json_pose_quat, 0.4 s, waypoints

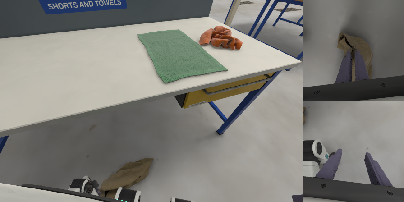R 217 -418 688, 0 0 -100, -18 -98 0, 60. L 172 344 194, 0 0 -100, 60 80 0, 8. Base. Head 9 49. Camera 147 12 1120, 65 10 -75, 15 -99 0
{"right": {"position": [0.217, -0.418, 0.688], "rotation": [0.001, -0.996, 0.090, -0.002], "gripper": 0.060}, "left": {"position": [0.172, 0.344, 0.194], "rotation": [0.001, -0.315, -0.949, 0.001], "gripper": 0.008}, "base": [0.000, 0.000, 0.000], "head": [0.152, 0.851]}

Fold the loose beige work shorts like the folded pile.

{"right": {"position": [0.217, -0.418, 0.726]}, "left": {"position": [0.172, 0.344, 0.232], "rotation": [0.002, -0.315, -0.949, 0.000], "gripper": 0.004}}
